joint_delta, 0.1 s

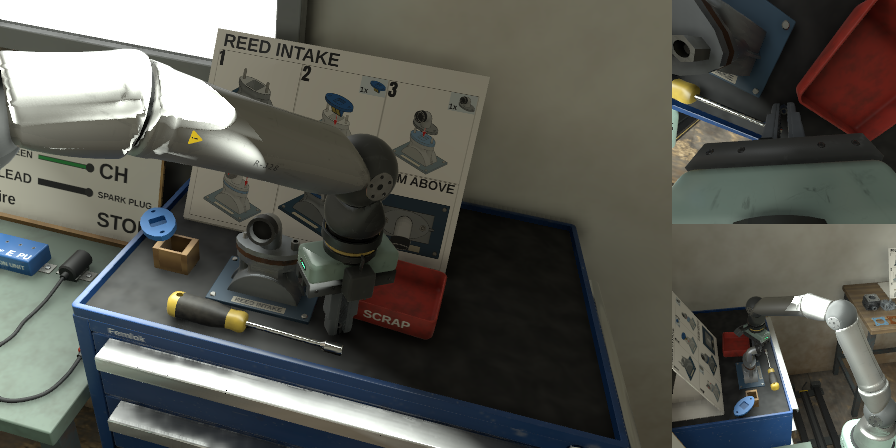R joints 42 25 -5 89 2 66 -82, 416 -386 17, 0 0 -100, 57 -82 0, 9. Torso joints 431. Camera -94 -447 522, 81 13 -57, 23 -97 11

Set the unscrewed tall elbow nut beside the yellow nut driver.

R500501500501500499499491
